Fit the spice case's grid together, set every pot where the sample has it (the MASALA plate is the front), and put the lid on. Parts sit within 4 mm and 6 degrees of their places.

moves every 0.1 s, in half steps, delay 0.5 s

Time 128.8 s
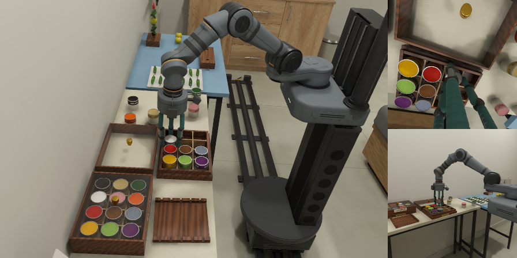C538 R492687478500600500411500546054e537581499

R514448538500498500500
R528462574500496500500
R535480598500494498500
R537492606500494498500
R537500608500494498500
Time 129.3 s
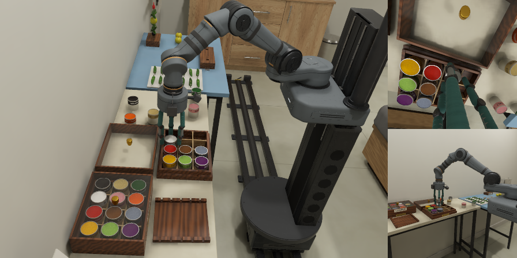C538 R491684478500600500411500546054e538580500

R539502606500494498500
R539500606502494498500
R539500608502494500500
R537504604502494500500
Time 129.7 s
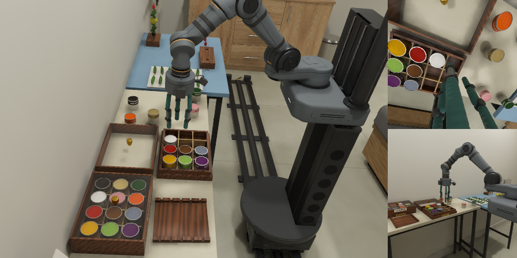C538 R498676495500600500410500543054e543569510

R535508594
R524516570502498498500
R516520542500496498500
R508514518
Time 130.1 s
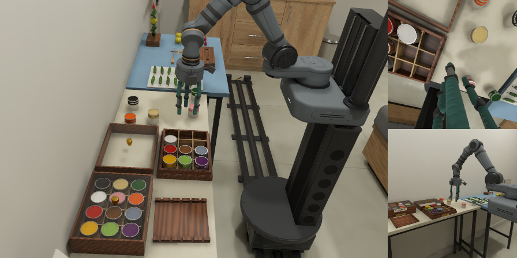C538 R506676518500600499408500538054e548562525

hold
hold
R498500500
hold
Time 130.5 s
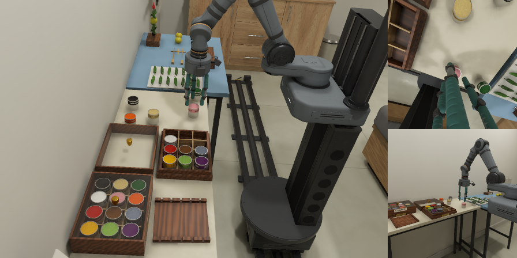C538 R512679536499600500407500536054e551559537

hold
hold
R498518500
R498538500
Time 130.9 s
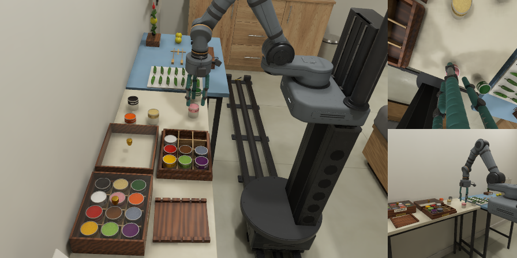C538 R513680538500600499406500535054e551559539

R498540500
R498530500
R500516500
hold
hold
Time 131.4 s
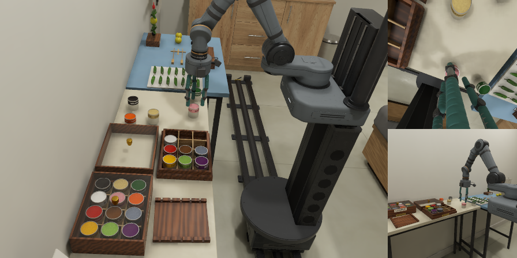C538 R513681538500600500406500535054e549560539

R500500500500500500486
hold
hold
hold
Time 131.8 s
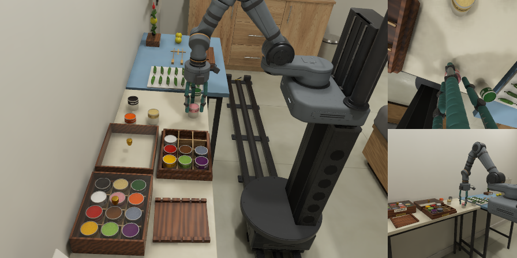C538 R513688538500600500406500535054e544564538

hold
hold
R500500500500500500496
hold
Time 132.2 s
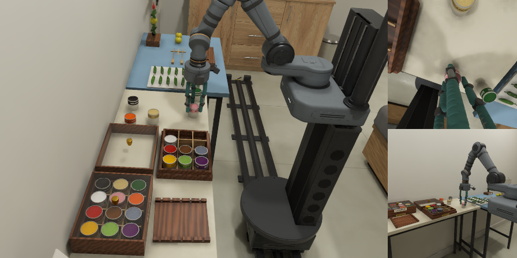C538 R513688538500600500406500535044e544564538

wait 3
R500480498
R500458494
R500438482502498500500
R498428464
R492438438500496500500
R489458418
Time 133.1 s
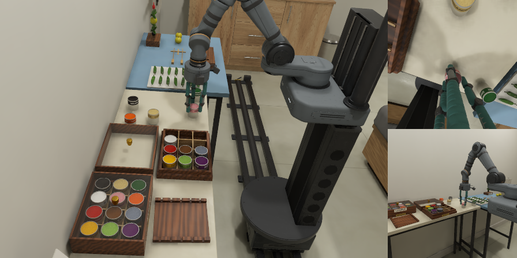C538 R513688538500600500406500535043e544564538

R487480406500496500500
R487492400500496500500
R487498400500496500500
R487500402
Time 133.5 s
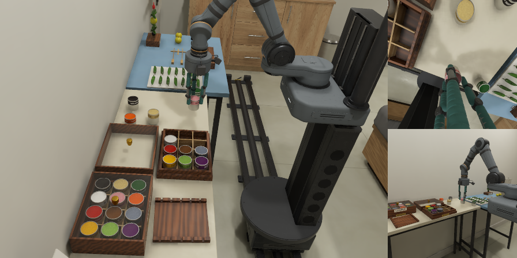C538 R512674532500600500406500534043e553558536

R487500402498498500500
R489500402498496500500
R489504408498496502500
R489508416498496502500
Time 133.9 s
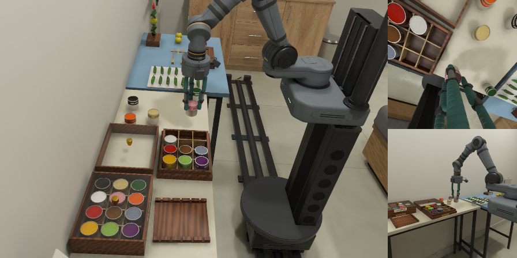C538 R509670511500600501405500531043e554558525

R492514440
R496518466
R498512486
hold
